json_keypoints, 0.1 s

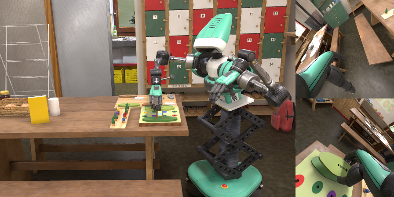R 513 45 109, 0 0 -100, 33 94 0, 54, tips 15 13 125, 21 82 125, 4 81 125, -12 79 122, -28 77 110. L 374 544 285, -1 0 -100, -100 0 1, 96, tips 15 12 123, 21 -106 124, 4 -106 125, -13 -107 122, -28 -104 102. Base. Camera 1088 1705 693, -28 -92 -29, -95 30 -3
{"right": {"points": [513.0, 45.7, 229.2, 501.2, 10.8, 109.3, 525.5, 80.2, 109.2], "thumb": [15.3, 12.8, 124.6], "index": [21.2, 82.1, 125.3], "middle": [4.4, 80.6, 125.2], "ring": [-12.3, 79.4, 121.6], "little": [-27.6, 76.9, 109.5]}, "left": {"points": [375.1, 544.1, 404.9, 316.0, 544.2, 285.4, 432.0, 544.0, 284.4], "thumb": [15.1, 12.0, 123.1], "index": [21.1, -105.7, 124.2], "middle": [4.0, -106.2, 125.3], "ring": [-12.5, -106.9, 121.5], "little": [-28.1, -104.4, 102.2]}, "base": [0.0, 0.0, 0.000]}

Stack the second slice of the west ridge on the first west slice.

{"right": {"points": [512.6, 46.6, 224.8, 503.4, 18.8, 104.9, 522.7, 74.1, 104.8], "thumb": [16.7, 37.8, 120.5], "index": [21.0, 68.1, 123.5], "middle": [4.4, 73.7, 124.2], "ring": [-11.9, 75.6, 120.8], "little": [-27.5, 77.6, 109.5]}, "left": {"points": [374.9, 543.9, 405.0, 315.8, 544.1, 285.6, 431.8, 543.8, 284.5]}}
